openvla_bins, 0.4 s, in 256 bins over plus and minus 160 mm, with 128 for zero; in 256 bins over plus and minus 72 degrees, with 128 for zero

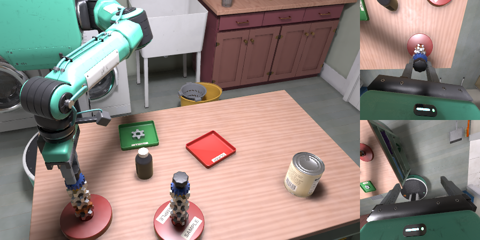R -692 -91 591, -2 76 65, -99 10 -14, 110. L -247 119 687, -2 76 65, 9 65 -76, 34. Base. Camera 737, 2 -76 -65

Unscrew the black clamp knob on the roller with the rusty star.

128 128 128 128 128 128 255 127 128 128 130 66 75 56 128 128 128
